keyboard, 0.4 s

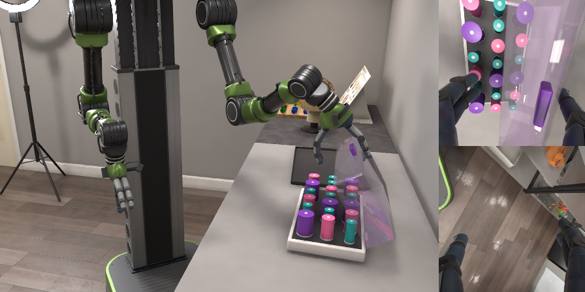R -301 603 1154, 21 87 -45, 37 -49 -79, 126, tips 0 -75 146, 12 74 147, -12 74 147. L 343 409 1092, 19 98 -6, 94 -20 -29, 112, tips 0 74 145, 12 -56 147, -12 -55 147. Base. Camera 636, 0 33 94, 100 0 0

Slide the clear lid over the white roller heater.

L> a26 f24 w8 x14 index 0 10 0 middle 0 8 0
